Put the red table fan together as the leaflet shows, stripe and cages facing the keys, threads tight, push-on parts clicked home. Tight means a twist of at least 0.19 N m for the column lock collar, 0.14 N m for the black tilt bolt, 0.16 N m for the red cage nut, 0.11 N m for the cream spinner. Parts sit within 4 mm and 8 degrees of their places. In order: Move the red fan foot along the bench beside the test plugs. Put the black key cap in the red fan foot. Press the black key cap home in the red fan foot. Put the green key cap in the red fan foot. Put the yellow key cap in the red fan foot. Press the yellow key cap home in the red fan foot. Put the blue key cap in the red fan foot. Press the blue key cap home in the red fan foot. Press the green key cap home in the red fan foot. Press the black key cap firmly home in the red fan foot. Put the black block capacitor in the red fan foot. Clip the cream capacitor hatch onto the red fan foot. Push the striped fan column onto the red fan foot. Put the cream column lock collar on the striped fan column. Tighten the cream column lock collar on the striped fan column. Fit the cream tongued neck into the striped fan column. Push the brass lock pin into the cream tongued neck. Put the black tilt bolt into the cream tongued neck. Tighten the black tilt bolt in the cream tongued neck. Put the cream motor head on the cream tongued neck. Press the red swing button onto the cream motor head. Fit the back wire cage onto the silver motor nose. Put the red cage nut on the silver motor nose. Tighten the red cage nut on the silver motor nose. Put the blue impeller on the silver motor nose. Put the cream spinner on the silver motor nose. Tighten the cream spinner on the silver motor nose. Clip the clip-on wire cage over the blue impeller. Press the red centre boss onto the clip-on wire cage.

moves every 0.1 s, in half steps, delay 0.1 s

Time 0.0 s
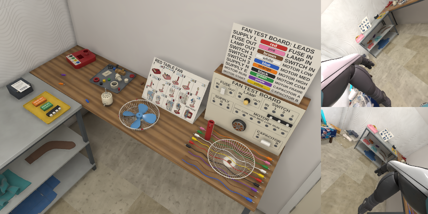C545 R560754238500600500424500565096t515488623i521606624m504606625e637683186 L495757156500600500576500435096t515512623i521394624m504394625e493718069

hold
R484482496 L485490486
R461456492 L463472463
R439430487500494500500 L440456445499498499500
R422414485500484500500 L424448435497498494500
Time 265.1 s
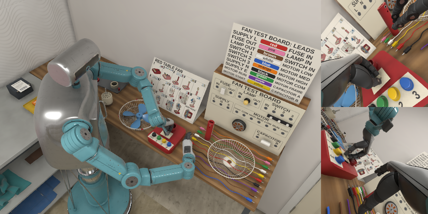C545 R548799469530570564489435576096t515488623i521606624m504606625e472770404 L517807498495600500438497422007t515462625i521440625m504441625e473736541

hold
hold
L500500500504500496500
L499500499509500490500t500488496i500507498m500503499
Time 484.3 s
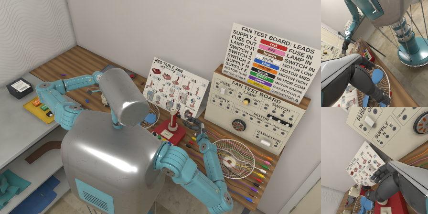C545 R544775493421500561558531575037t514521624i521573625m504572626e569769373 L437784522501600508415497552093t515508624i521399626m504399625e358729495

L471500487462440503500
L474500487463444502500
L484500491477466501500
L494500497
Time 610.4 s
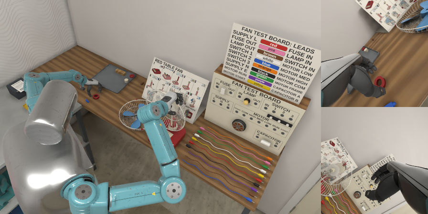C545 R522705450543585530538453579034t515523625i521571625m504571626e515720363 L395807583500600499431499427056t515489625i522417626m504417625e338729515

L499512521501468499500
L499510518500474500500
L498506514501482501500
L499504507501488501500
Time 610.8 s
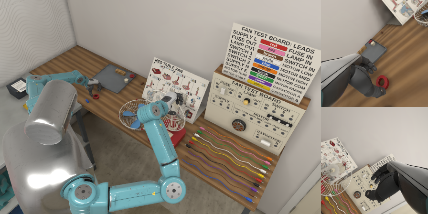C545 R522705450543585530538453579034t515523625i521571625m504571626e515720363 L395809587500600500447500415056t515489625i522417626m504417625e340733515

L500502503
L501502501500498500500
hold
L500500500
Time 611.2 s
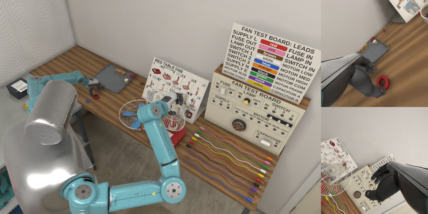C545 R522705450543585530538453579034t515523625i521571625m504571626e515720363 L395809588500600500449500414056t515489625i522417626m504417625e341734515

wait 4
L499500501
hold
L500500503
hold
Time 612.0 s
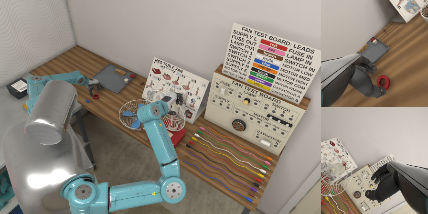C545 R522705450543585530538453579034t515523625i521571625m504571626e515720363 L395809588500600500449500414056t515489625i522417626m504417625e341734515

hold
L500520500
L500540500
L499544501
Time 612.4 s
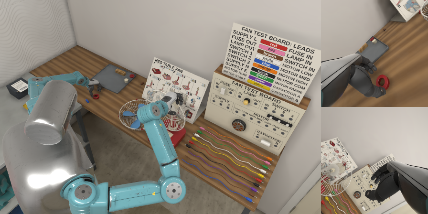C545 R522705450543585530538453579034t515523625i521571625m504571626e515720363 L395814588500600500449500414056t515489625i522417626m504417625e342738514

L499536501
L500520500
hold
hold
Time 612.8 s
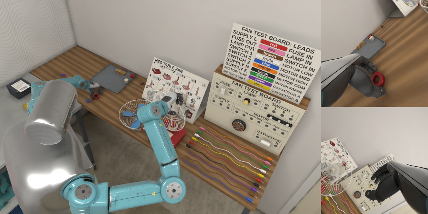C545 R522705450543585530538453579034t515523625i521571625m504571626e515720363 L395818588500600500449500414056t515489625i522417626m504418625e344741514

Lt500496500i500503500m500503500
Lt500494500i500505500m500505500
Lt500494500i500505500m500505500
Lt500495500i500505500m500505500
Lt500496500i500505500m500505500
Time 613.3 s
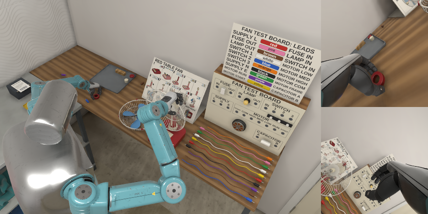C545 R522705450543585530538453579034t515523625i521571625m504571626e515720363 L395818588500600500449500414044t515483625i522423626m504423625e344741514

Lt500496500i500505500m500505500
Lt500500499i500506500m500505500
Lt501494498i499503499m500501499
Lt501487498i499506499m500502499
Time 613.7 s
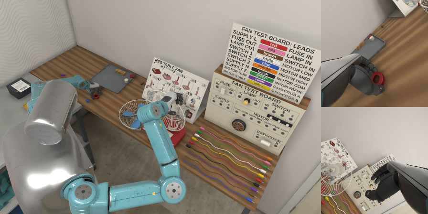C545 R522705450543585530538453579034t515523625i521571625m504571626e515720363 L395818588500600500449500414041t515483624i521427626m504427625e344741514

Lt501481497i499508498m500503499
Lt501484497i500509498
Lt501484497i500511498m500506499
hold
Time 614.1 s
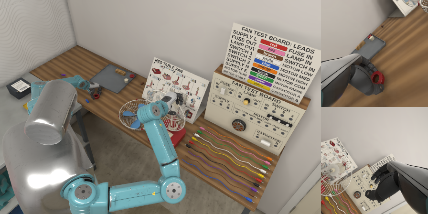C545 R522705450543585530538453579034t515523625i521571625m504571626e515720363 L395818588500600500449500414038t515480624i522426625m504426625e344741514

hold
L500474500t500489498i499508499m501504499
L503446497
L519434482t500488498
L538438462
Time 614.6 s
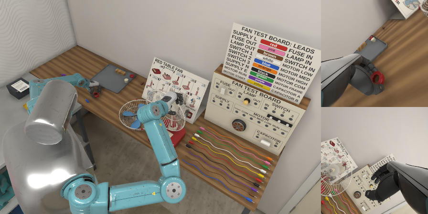C545 R522705450543585530538453579034t515523625i521571625m504571626e515720363 L395811588500600500449500414039t515480624i521426626m504426625e340734515

L563446441t501487498i500509498m500505499
L579456423t501486497i499510498m500506498
L586462416504498496500t501484497i499511498
L585462413511496491500
